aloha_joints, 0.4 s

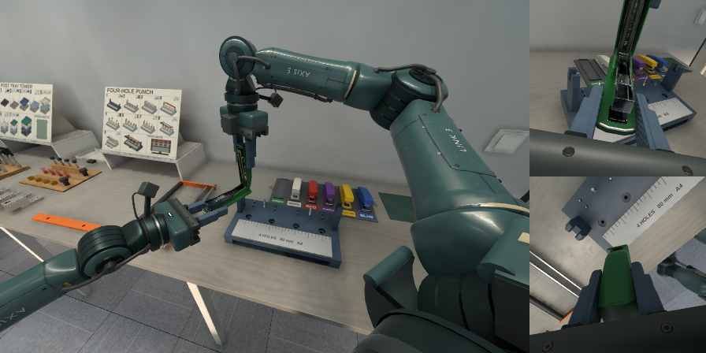R joints 117 41 -96 92 -68 100 -53, 465 -191 1137, -1 2 -100, -97 -26 0, 30. L joints 67 33 -80 112 -114 15 5, 441 -100 1044, 25 -95 -19, -97 -26 1, 34. Torso joints 397. Base. Camera 107 -44 1345, 72 -41 -55, -49 -87 0
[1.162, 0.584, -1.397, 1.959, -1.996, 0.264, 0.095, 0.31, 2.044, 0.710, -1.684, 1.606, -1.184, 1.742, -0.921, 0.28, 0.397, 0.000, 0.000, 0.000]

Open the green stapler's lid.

[1.158, 0.590, -1.394, 1.963, -1.997, 0.262, 0.097, 0.18, 1.969, 0.838, -1.678, 1.558, -1.195, 1.713, -1.081, 0.24, 0.397, 0.000, 0.000, 0.000]
